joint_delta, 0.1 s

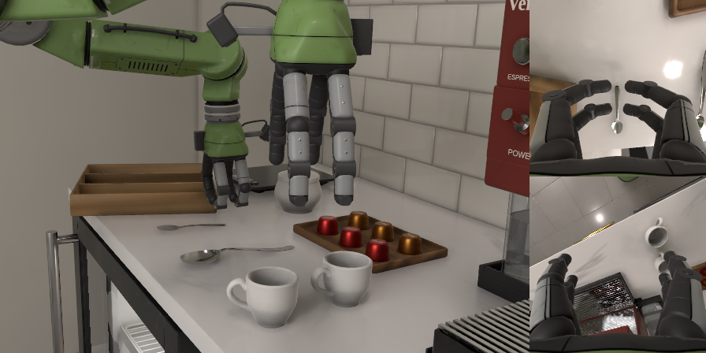R joints 24 13 92 9 117 152 25, 525 -400 212, 0 0 -100, 39 92 0, 126, tips 18 -74 147, 18 74 147, -18 74 147, -18 -74 147. L joints -13 43 41 1 30 -98 123, 666 61 34, 5 -1 -100, -17 -99 0, 16, tips 18 16 131, 18 -16 131, -18 -15 130, -18 16 130. Torso joints 780. Camera 219 -867 340, 48 85 -24, 87 -48 2

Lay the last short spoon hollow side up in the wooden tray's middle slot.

L500506491501497505508501t500500500i500500500m500500500r500500500
